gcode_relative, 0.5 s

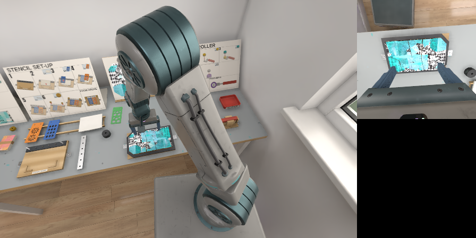R 397 252 928, 0 1 -100, -13 99 1, 100. Base. Camera -4 143 1564, 58 -6 -82, -10 -99 0

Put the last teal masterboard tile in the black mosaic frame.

M2
